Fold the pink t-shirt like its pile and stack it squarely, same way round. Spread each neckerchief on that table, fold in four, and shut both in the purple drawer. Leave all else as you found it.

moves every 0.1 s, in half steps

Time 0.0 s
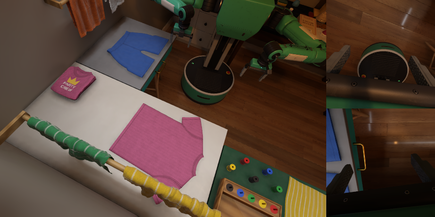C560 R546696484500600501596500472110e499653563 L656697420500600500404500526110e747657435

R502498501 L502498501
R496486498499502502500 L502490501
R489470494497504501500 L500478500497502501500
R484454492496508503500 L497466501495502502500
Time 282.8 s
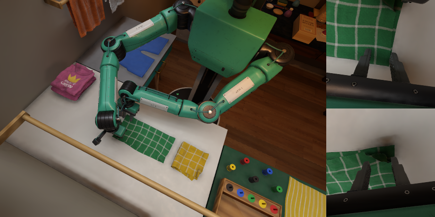C560 R460718329505599511409500542039e454653415 L470717350492598482409500542035e565667340

hold
hold
R504506502 L504504502
R504516502 L503512504500502500500
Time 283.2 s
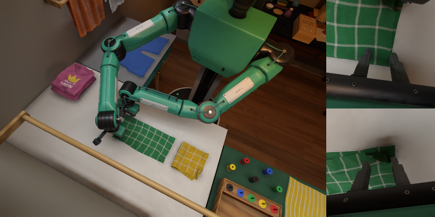C560 R460719329505599511409500542039e454653415 L470718350492598482409500542035e565667340

R504522502 L504518505
R502520501 L505520503
R501518503 L505518503
R503516504 L504514502
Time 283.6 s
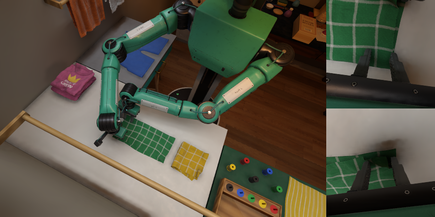C560 R460724329505599511409500542039e454655415 L470723350492598482409500542035e566669341

R504510502 L503506504
R502502501
hold
L503498499
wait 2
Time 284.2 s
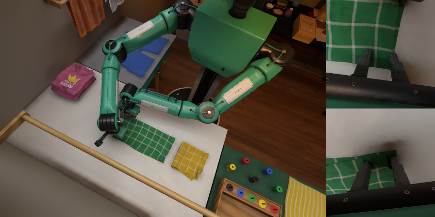C560 R460725329505599511409500542039e454656415 L470723351492598482409500542035e566670341

hold
R504500502 L502500501
R504504502 L502504501
R502506501 L503504499
R502504501500500500497 L503504499
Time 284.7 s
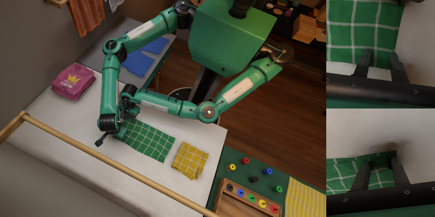C560 R460725329505599510409500542039e455656415 L470724351491598482409500542035e566670341

hold
hold
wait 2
R504504502502500501496 L504504497500500500496
R506504501 L508504498
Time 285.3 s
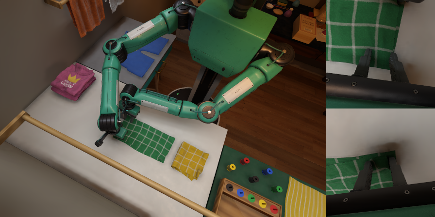C560 R460725329506599510409501542032e455656415 L470724351491598482409499542031e566670341

R507504499502500501496 L509504496500500500496
L509504496
R504504500502500501497
hold
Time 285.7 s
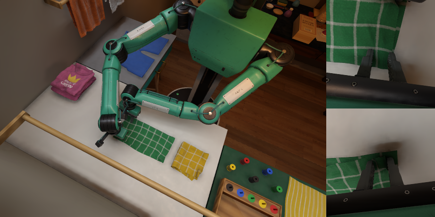C560 R461725329506599511410501543025e455656415 L471724350491598482410499543028e567671340

hold
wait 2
R504504502500500500496 L504504497499500497496
R507504499 L506504497
R507504499502500501496 L509504496500500500496
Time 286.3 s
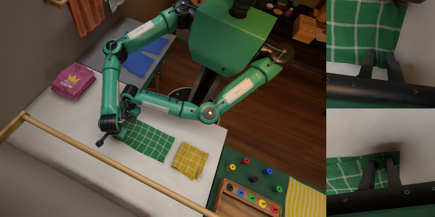C560 R461725329506599510410501543021e455656415 L471724350492598482410500543024e567670340

R507504499
L505504498500500500497
hold
hold
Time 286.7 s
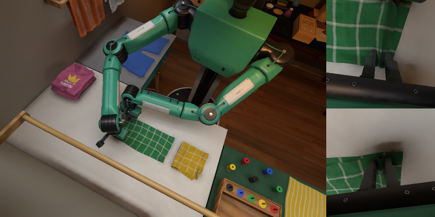C560 R462725328506599511410500543017e455656414 L472724350491598482410499543017e567671339

hold
hold
R504504500500500500496 L504504500500500500496
R507504499 L505504498
R507504499500500500497 L508504498500500500496
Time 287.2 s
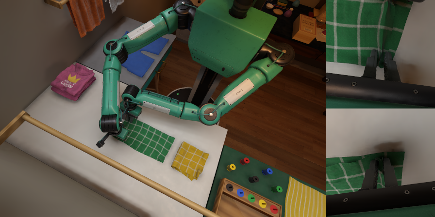C560 R462725328506599511410501543010e455656414 L472724350491598483410499543010e568671339

hold
hold
L504504497
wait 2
R504504502502498501504 L504504497499498497504
hold
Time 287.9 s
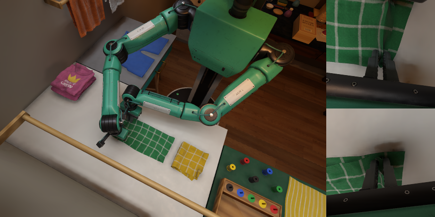C560 R462725328506599511409501543014e455656414 L473724350491598482409500542013e568671339

R504504500500500500496 L503504499500500500497
hold
hold
R504504502502500501497 L504504497500500500497
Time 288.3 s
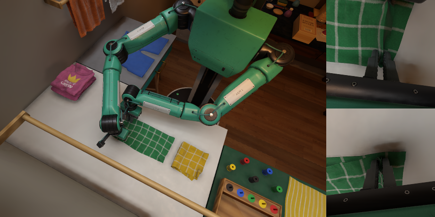C560 R462725328506599510410501543009e455656414 L473724350491598483409499543010e568671339

R506504501 L506504497
R507506499502500501497 L508504498498500499497
hold
R504504500 L504504497
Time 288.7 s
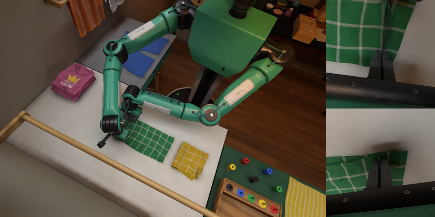C560 R463725328505599511410500543002e456656414 L473724349491598482410500543002e568671339

hold
hold
R504496500500498500506 L504496497500498500506
R504488500499496502500 L504488497
R503486499 L503488499
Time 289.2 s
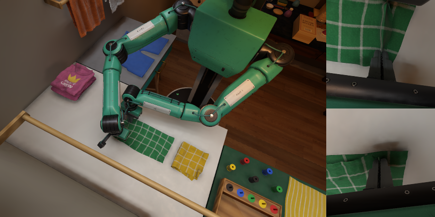C560 R463724328505599511409500541003e455656414 L473723349492598482409500542002e568671338

hold
R504496502
hold
hold
hold
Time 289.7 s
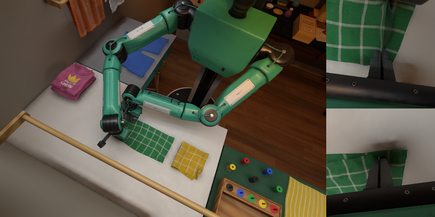C560 R463724328505599511409500541003e455655414 L473723349492598482409500542002e568671338

R499488502497502496538 L500488504499500497538
R495478504498502492500 L496478507497500494500
R489480508 L491478509498500495500
R489488508 L492488507
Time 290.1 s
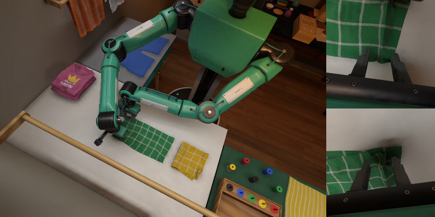C560 R462721329508599510409504542041e454655416 L472720350495598481409503542040e565668340

R493492505 L494494503
R495496504 L494496503
R498500504 L495498504
R499502502 L499500502
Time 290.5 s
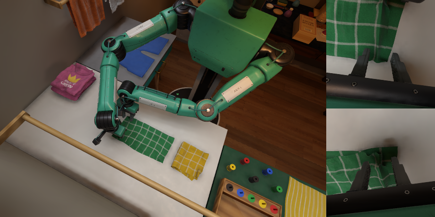C560 R460721329508599510409504542041e453654417 L470719351495598481409503542040e564667342

L502502501
hold
hold
hold
Le495486497
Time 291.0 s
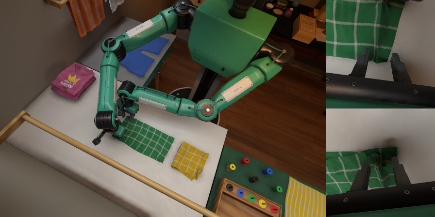C560 R460721329508599510409504542041e453654416 L470720351495598481409503542040e564667343

Le495470488
Le491460486
Le490458488
R503498504 L504498500500500500500e491462491
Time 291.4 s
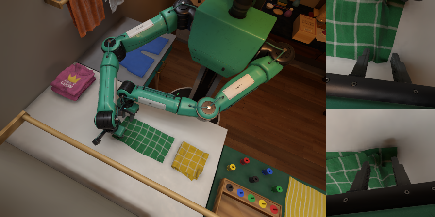C560 R460721329508599510409504542041e453654417 L470720351495598481409503542040e563660339

R507504508 L505504496498500499500e496482498
R509508509498500499500 L506508494
R508510506 L506510494
R504510505 L505510496
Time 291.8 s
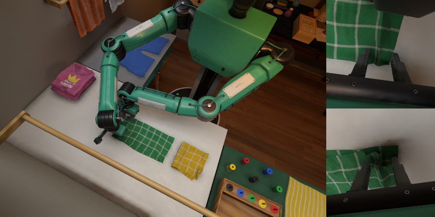C560 R461723331509599509409504542041e453655418 L470721350495598480409504542040e562658338

R505512503 L504510497
R504510502 L504510497
hold
hold
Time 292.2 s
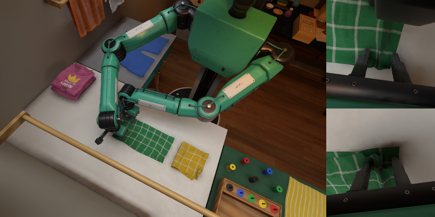C560 R461725331509599509409504542041e453657418 L470724349495598480409504542040e563659339

L504498502
hold
R504500502
R504502502 L503502499
R502504501 L503504499
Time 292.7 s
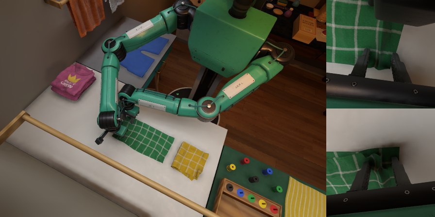C560 R461725331509599509409504542040e453657418 L470724349495598480409504542040e563659339

R502506501 L503506499
hold
hold
R504506502500500500496 L504506497498500499496
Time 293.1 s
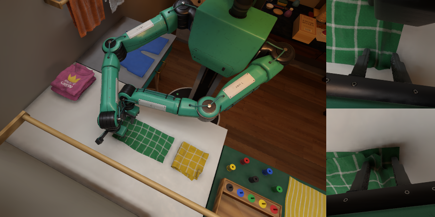C560 R461725331508599509409504542040e453657418 L470724349495598480409504542040e563659339

R507506499 L508506498
R511506497501500498496 L512506495500500500496
R510506498501500498500
R507506499501500498496 L506506497499500497496
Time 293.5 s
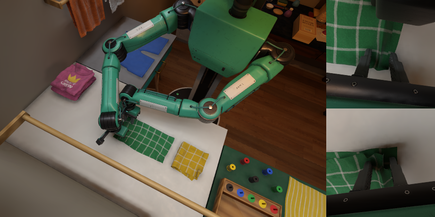C560 R462725331508599509409503542030e454657418 L471724349494598480409503542030e564660337

hold
R505506503498500499497 L503506499498500499497
hold
R504506500501500498500 L505506498
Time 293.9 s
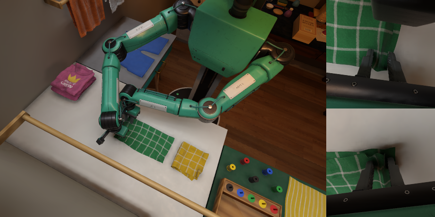C560 R462725331508599508409503542027e453657418 L471724349494598480409504542027e564659338

R504506500
hold
hold
R506506501499500497496 L505506498501500498496
R509506500 L509506496
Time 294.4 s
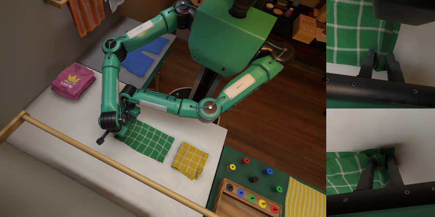C560 R462725331508599509410504543025e454657418 L471724349494598480409503542024e564660337

R510506498 L512504495499500497496
R510506498501498498496
L505504498498500499497
hold
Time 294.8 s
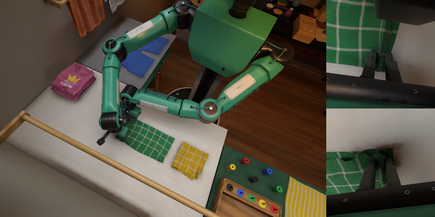C560 R463725330508599509409504542019e454657417 L472724348495598480409504542017e564660337

R504506500500500500500
hold
hold
R506504501501500498496 L504506497501500498496
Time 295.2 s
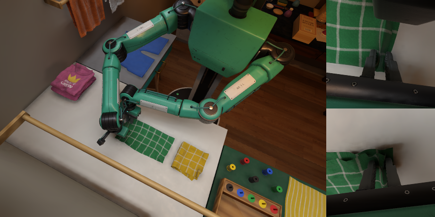C560 R463726330508599509409503542019e454657417 L472724348495598480409504542013e564660337

R507506499 L506504497
R510506498499500497496 L509504496500500500497
hold
R507506499500498500497
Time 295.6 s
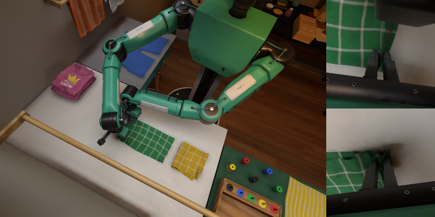C560 R463726330508599509410504543008e454657417 L473724348495598480410504542011e565660336

L505506498
R506506501501500498503
hold
R506506501501500498497 L505504498498500499497
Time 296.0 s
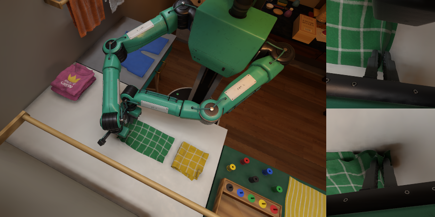C560 R464726330508599509409504542011e454657417 L473724348495598480410504542011e565660336

R506506501500500500497 L505506498498500499506
R507506499500500500497 L506506497500498500497
R507506499500500500497 L508506498
L506506497501500498497
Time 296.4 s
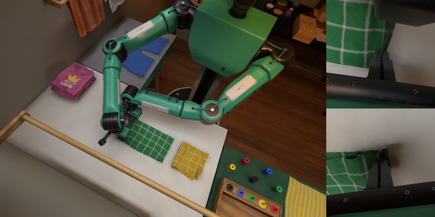C560 R464726330508599509410504543003e454657417 L474724348495598480409504542003e566660335

hold
hold
R504506500501500498506
L505506498500500500506
hold
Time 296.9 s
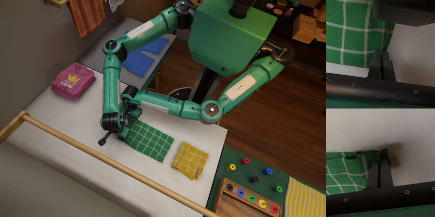C560 R464726330508599509410504543003e454657417 L474724348495598480410504542003e566660335

hold
R509498500500498500500 L506500497
R512492499 L511494497
R514484496502498501500 L514486494500498500500
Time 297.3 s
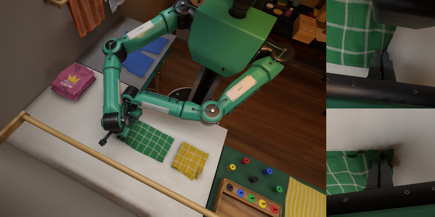C560 R465725329508599509409504542003e454657417 L474724347495598480409504542003e566660334

R516476495 L516478495
R520472492 L520474492501500503500
R521470491501500503500 L523472492
R526468489503500504500 L527470487503500504500
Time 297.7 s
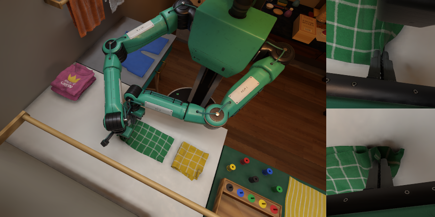C560 R468721328508599510409503541003e455655414 L478719346494598480409503542003e570659329

R532468487503500504500 L530468486503500504500
R535466485502500505500 L534466484503500504500
R533466486503500506500 L535464485502500505500
R533466486503500506500 L535464485502500505500e535486464
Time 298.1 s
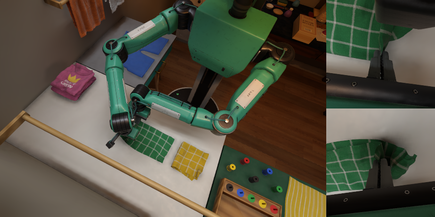C560 R474714325504599511409499542003e457651409 L484713343491598482409499542003e577657321

R535464485502500505500 L535466485503500504500
R535464485502500505500 L536466483504500505500
R537466486503500506500 L536466483503500506500
R538468484503500506500 L536470483503500506500
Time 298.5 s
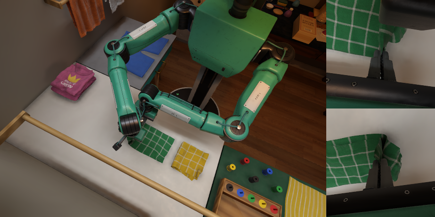C560 R482706321499599514409494541003e460648404 L492704338486598484409494542003e586655314

R538476484503500506500 L536476483503500506500
R535488485503500506500 L536488483503500506500
R533500486502500508500 L535502485503500506500
R533512486502500508500 L535514485503500506500
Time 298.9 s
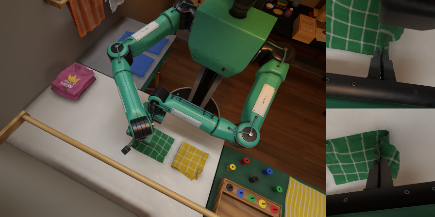C560 R490703317494599516410488541003e465646397 L500702335481597487410488542003e595656308

R533522486503500506500 L533522486503500506500e546516482
R533528486503500506500 L532528487503500506500e545518483
R532530487502500508500 L532530487503500506500e546522486
R529528488501500507500 L530528486503500506500
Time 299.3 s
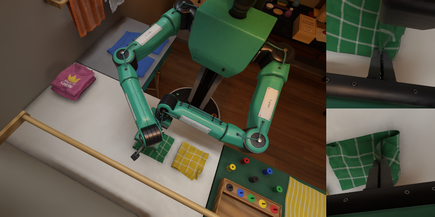C560 R496708314490598518410483541003e471648391 L506707332477597489410484541003e606660304

R527526487502500505500 L527526487502500505500
R528524490503500504500 L528526490502500505500
R525522491503500504500 L526522489
R524520490500500504500 L524520488503500504500
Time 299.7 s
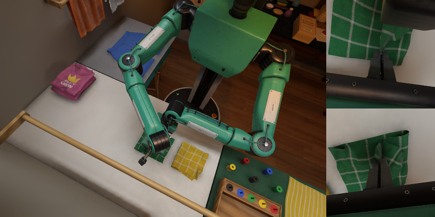C560 R502715311486597520411478540003e477650387 L512713329473596490411479541003e614664303

R524520490500500504500 L524520490503500504500
R521518491501500503500 L523520492503500504500
R519516494501500503500 L517516493
R510510498 L511508497
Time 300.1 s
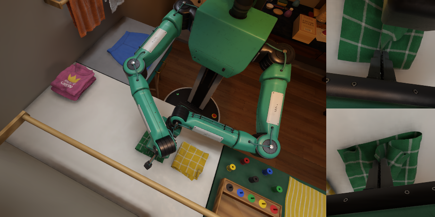C560 R506719309484596521412476540003e483652383 L517717326471595492412476541003e621667302

hold
R501498503500500500500
hold
L500500500499500502500
